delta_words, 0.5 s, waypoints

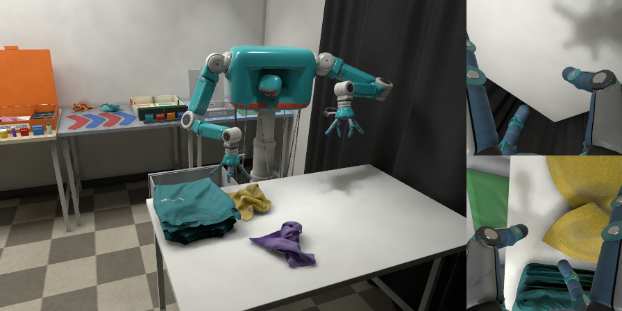R 9 737 1481, 0 100 -5, -19 -5 -98, 55, tips 0 -34 123, 94 0 110, 0 34 123, -95 0 110. L 538 517 1520, 6 94 -33, -26 34 90, 60, tips 0 37 123, 95 0 110, 0 -37 123, -95 0 110. Base. Camera 1615, 1 39 92, 100 -3 0

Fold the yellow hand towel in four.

R right 3 down 11 near 8 cw 2 open 1t500500500i503500498m500500499r498500499 L right 0 open 1t500500500i502500498m500500500r498500499 B500500500
